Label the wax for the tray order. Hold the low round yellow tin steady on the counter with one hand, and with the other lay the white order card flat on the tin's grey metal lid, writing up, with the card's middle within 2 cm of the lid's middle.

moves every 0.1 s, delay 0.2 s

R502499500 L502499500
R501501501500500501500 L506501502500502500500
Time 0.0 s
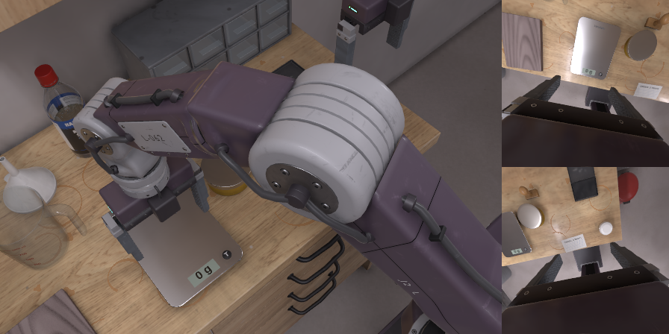C557 R539651395500600500578500563110e591568360 L459667329500600500578500563110e510574300

R501504503501501503500 L511504506500505500500
R501508506501502505500 L519507511501510500500
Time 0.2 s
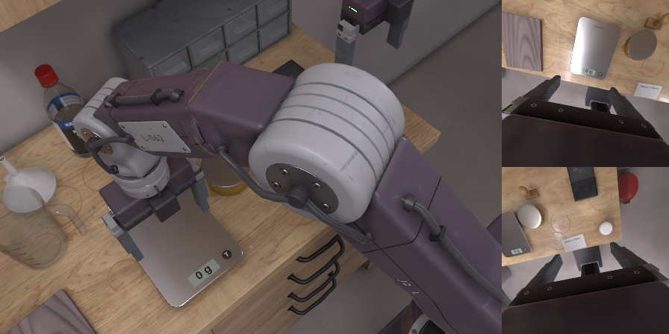C557 R539651395500600500578500563110e591568360 L459668329500600500578500562110e510574301

R501511510501502506500 L527510516501514500500
R501515513502503507500 L532512519501517500500
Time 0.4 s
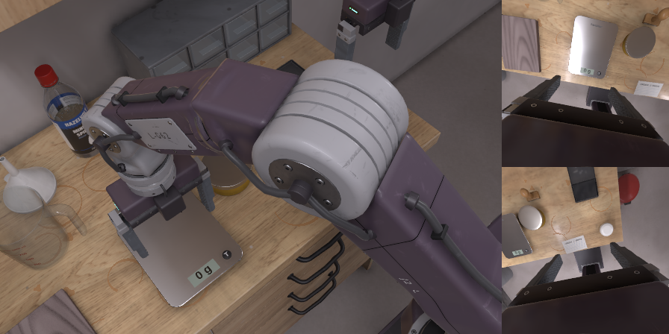C557 R539653396497600501578502562110e592568360 L463669331500600500582500557110e512573302

R501519516503504508500 L535513521501518500500
R500521518504504510500 L536514521501518500500
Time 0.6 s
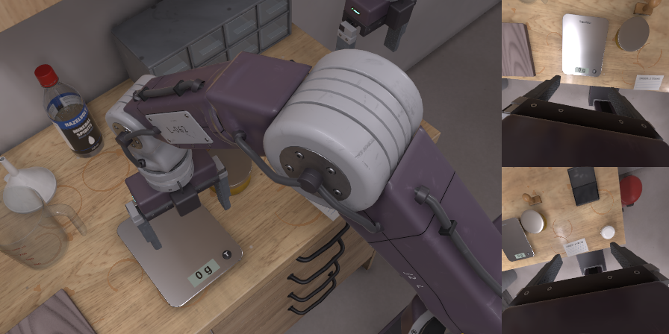C557 R539656399492600502579505561110e593567361 L469672335500600501589499547110e514572303

R500522519505504510500 L535514521501519500500
R500522519506505510500 L535515521502519500500
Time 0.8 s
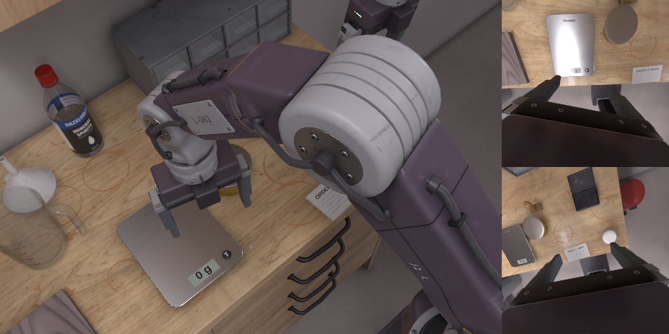C557 R539661403486599505581509558110e594567362 L477675340500600501594500534110e517571306

R500523520507505509500 L535515521502519499500
R500523520507505508500 L535514521501518499500
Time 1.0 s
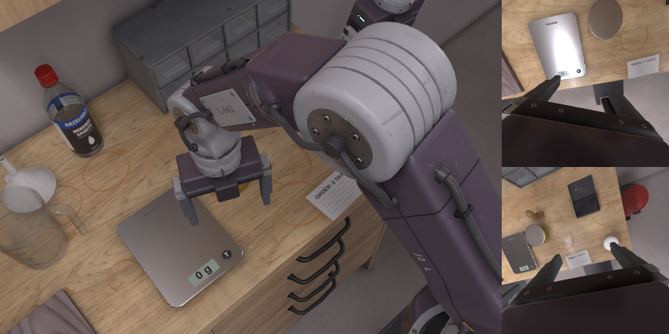C557 R539666407479597509582512556110e594568364 L484679344500600502598500521110e520571308

R500523520508505508500 L535514521501518499497
R501523521509505508500 L535515521502519500500
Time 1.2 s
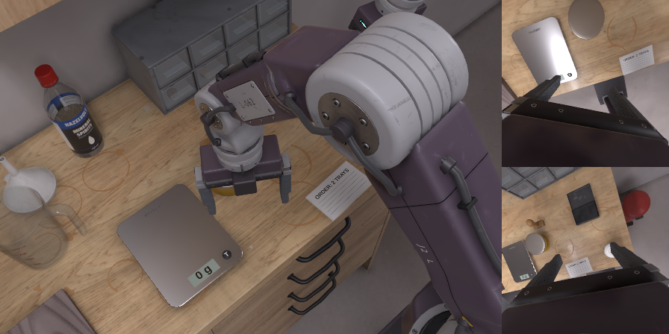C557 R539671411474595515583514554110e594569366 L491682349501600502600499507110e522571312

R501523520510504507500 L535515521502519500500
R501522520510504505500 L536514520502518499500
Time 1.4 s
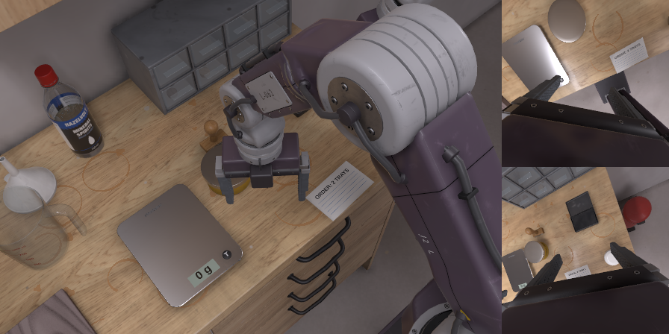C557 R538676416469593521584516552110e593570368 L498685353501600503600499493107e525572315

R501522520510504505500 L535514521502518499500
R500523519511503505500 L535515521501519499500
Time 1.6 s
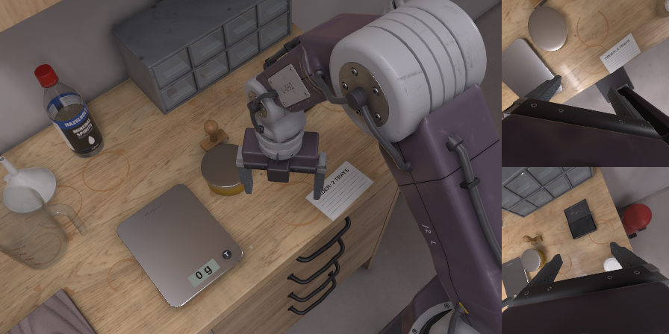C557 R539680419467591527585516551110e593572369 L504688356501600503599499483107e526573317

R501524519512503504500 L535515521501519499500
R502525518512502502500 L534516520502519499500
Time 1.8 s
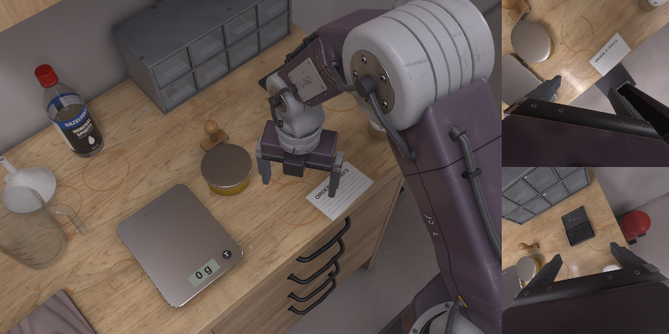C557 R539686425465586536586514549110e590576373 L513692362502600504594499466107e530575322

R503525517513502501500 L532519520502519500500
R501524514513502501500 L529524517502518500500
